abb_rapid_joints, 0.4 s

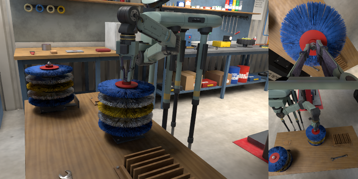R joints -97 109 75 68 77 110 151, 511 508 279, 0 0 -100, -80 60 0, 18. Torso joints 611. Base. Camera 773 1347 502, -32 -90 -31, -95 32 4
MoveAbsJ [-96.9,108.8,75.3,68.0,77.0,110.1,150.9], vmax, fine, tool0;
g_MoveTo 18.5;
Set_torso [610.9];
Set_base [0.0,0.0,0.0];

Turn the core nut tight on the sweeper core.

MoveAbsJ [-97.0,108.8,75.3,68.0,77.0,110.1,151.0], vmax, fine, tool0;
g_MoveTo 33.5;
Set_base [0.0,-0.1,0.0];
